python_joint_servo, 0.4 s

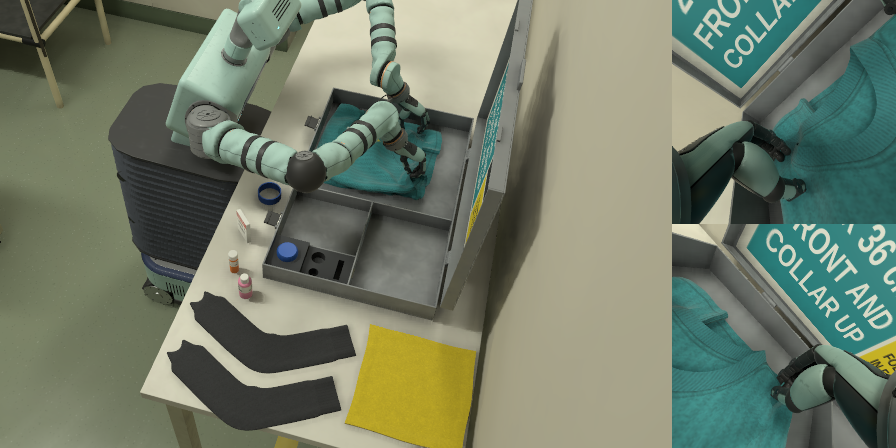R joints 117 53 -86 100 -139 85 -125, 631 -69 61, 0 0 -100, 100 0 0, 0, tips 14 37 102, 17 48 105, 4 46 104. L joints 123 61 -101 112 87 -81 120, 599 129 28, 0 -1 -100, -98 -18 0, 34, tips 12 -16 104, 17 -63 106, 4 -63 106. Torso joints 96. Base. Camera 685 -1351 1426, -11 61 -79, 96 26 6
right.servo_j([2.040, 0.921, -1.508, 1.751, -2.424, 1.487, -2.174])
right.gripper.move(0.000)
right.move_thumb(0.014, 0.037, 0.102)
right.move_index(0.017, 0.048, 0.105)
right.move_middle(0.004, 0.046, 0.104)
left.servo_j([2.140, 1.061, -1.763, 1.958, 1.517, -1.418, 2.097])
left.gripper.move(0.034)
left.move_thumb(0.012, -0.016, 0.104)
left.move_index(0.017, -0.063, 0.106)
left.move_middle(0.004, -0.063, 0.106)
torso.move(0.096)
base.move(0.000, 0.000, 0.000)

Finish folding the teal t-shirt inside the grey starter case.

right.servo_j([2.040, 0.920, -1.508, 1.750, -2.424, 1.487, -2.175])
right.move_thumb(0.015, 0.048, 0.097)
right.move_index(0.017, 0.036, 0.100)
right.move_middle(0.004, 0.042, 0.102)
left.servo_j([2.133, 1.059, -1.764, 1.958, 1.509, -1.415, 2.100])
left.move_thumb(0.014, -0.016, 0.104)
left.move_index(0.018, -0.062, 0.105)
left.move_middle(0.003, -0.062, 0.105)
